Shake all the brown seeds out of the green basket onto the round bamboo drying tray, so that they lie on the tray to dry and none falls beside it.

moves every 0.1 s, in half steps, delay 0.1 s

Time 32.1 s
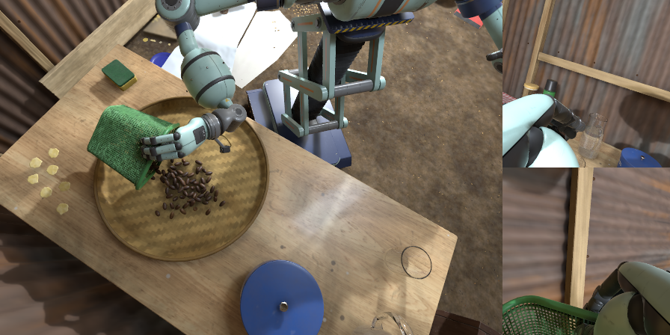C571 R451634305402513487500429429000t518548622i520560625m505558622r488554620e461625404 L642597336423555468480527594096t515512623i521394624m504394625r487393622e720643397

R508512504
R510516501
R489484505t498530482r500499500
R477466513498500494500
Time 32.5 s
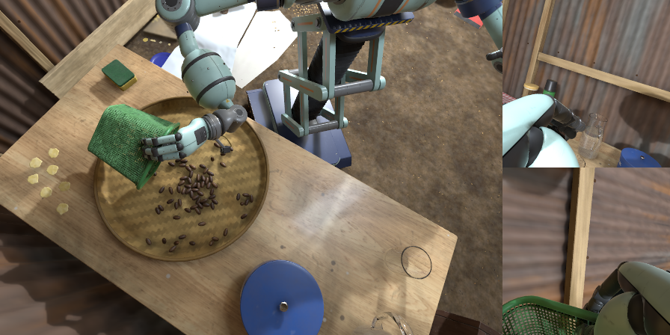C571 R451634305402513487500429429000t518548622i520560625m505558623r488554620e461626405 L642597336423555468481527594096t515512623i521394624m504394625r487393622e720643397

R480472516492500484500
R485482513488498475500
R484486508486498468500
R486488507485500467500e501502487
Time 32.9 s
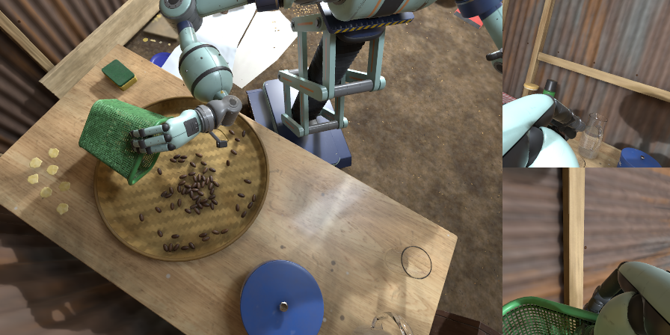C571 R447629307404526486490426434000t518548622i520560625m505559623r488554621e462632410 L642597337423555468481527594096t515512623i521394624m504394625r487393622e720643397

R488488511485500467500t497529482r500499499e502500484
R489490512485500467500e502502484
R491492511485500467500
R494494509485500467500r500496498
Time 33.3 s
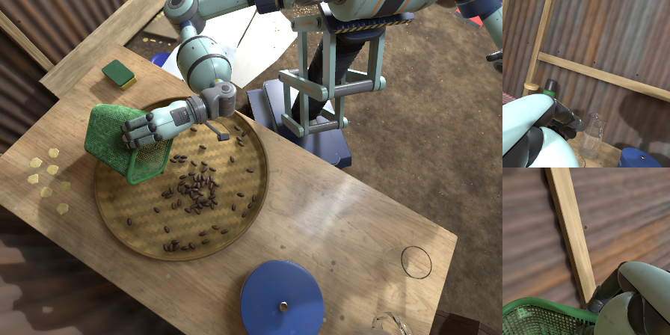C571 R444628309414547482470423443000t517548622i520560625m505559623r488555620e463636411 L642597337423555468481527594096t515512623i521394624m504394625r487393622e720643397

R496496508485500467500
R497498507485500467500
R500500507486500468500
R502500506489500473500
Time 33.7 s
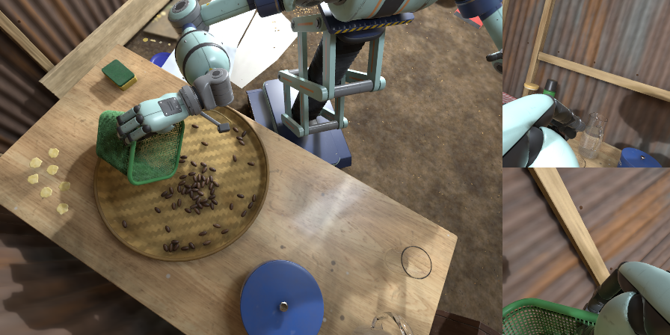C571 R444628309426563476453427451000t517548622i520560625m505559623r487555620e465640411 L642597336423555468481527594096t515512623i521394624m504394625r487393622e720643397

R502500503491500480500e498490479
R502500503493498486500
Rt496529483r501496498
hold
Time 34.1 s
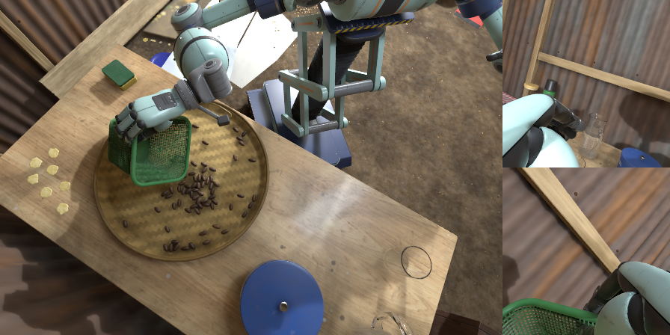C571 R445629309438572471442432456000t517548622i520560625m505559623r487555620e466642410 L642597336423555468481527594096t515512623i521394624m504394625r487393622e720643397

hold
hold
hold
hold
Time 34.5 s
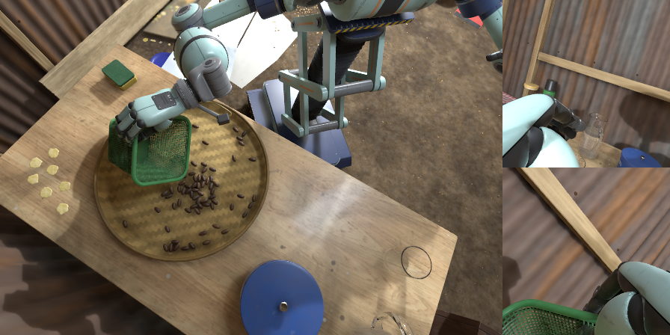C571 R445629309438573470442432456000t516547623i520559625m505559623r488555620e466642411 L642597337423555468481527594096t515512623i521394624m504394625r487393622e720643397

hold
hold
hold
hold
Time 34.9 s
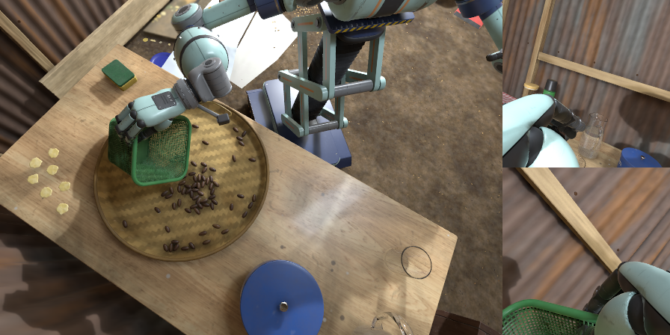C571 R445629309438572470442432456000t516547623i520559625m505559623r488555620e466642411 L642597337423555468481527594096t515512623i521394624m504394625r487393622e720643397

hold
hold
hold
hold
